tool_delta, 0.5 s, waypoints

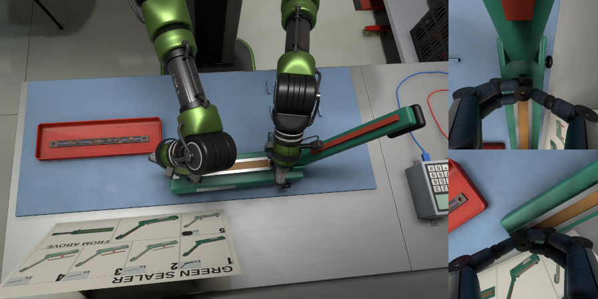R -57 806 212, -1 100 0, 94 1 -33, 16, tips 0 -19 129, 12 14 130, -12 14 130. L 176 805 238, 1 100 -1, 0 -1 -100, 16, tips 0 18 129, 12 -15 131, -12 -15 130. Base. Camera 1756, 6 95 32, 100 -6 0

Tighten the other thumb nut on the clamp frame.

R500500499499500490504t500498500i500502500m500502500 L502500499501499488504t500503500i500498500m500498500 B500500500
